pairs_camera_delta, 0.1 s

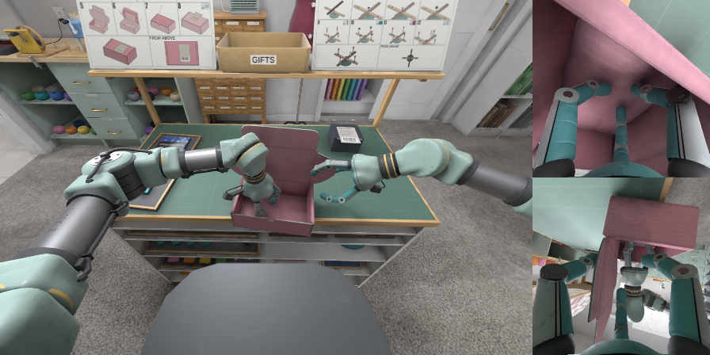R 160 9 561, -77 21 60, -47 45 -76, 67, tips 0 -43 147, 35 20 146, -36 21 147. L -10 91 648, 13 63 76, -80 -39 46, 36, tips 0 24 143, 21 -12 142, -26 -15 146. Base. Head 0 46. Camera 545, 0 -69 -72

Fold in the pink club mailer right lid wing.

R: position x=-22 y=+13 z=-10 rotation rx=-1.3 ry=+3.1 rz=+3.6 grip=-1 thumb thumb_x=+0 thumb_y=+2 thumb_z=+0 index index_x=+0 index_y=+0 index_z=+0 middle middle_x=+0 middle_y=+0 middle_z=+0 | L: position x=+0 y=+13 z=+11 rotation rx=-0.6 ry=+0.5 rz=-0.5 grip=+9 thumb thumb_x=+0 thumb_y=+6 thumb_z=+4 index index_x=+5 index_y=-3 index_z=+4 middle middle_x=+0 middle_y=+0 middle_z=+0 | head pan=+0.1 tilt=+0.0
